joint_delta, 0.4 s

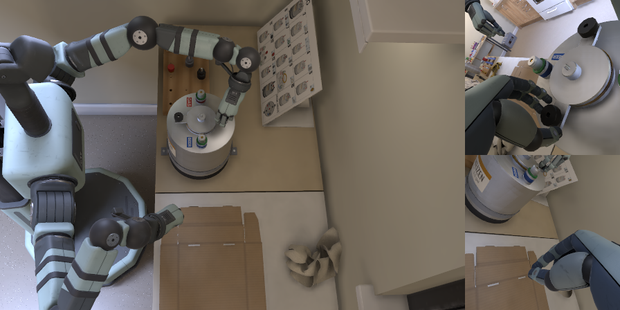R joints 159 78 68 133 78 -26 -60, 360 -264 1048, 0 0 -100, 83 56 0, 0, tips 13 37 104, 14 46 105, 5 37 57, -8 35 50. L joints 119 7 38 47 -9 -90 -93, 556 51 1021, -1 1 -100, 52 86 0, 29, tips 10 -20 104, 22 -63 105, 3 -60 105, -8 -36 48. Torso joints 651. Base. Camera 372 -599 2264, 14 38 -91, 99 -14 9

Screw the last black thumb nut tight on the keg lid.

R499502499500500502498501t500502499i500497499m500500500r500500500 L666592460833605911771506t502504501i498499500m502498500r500502507 T501 B500500500
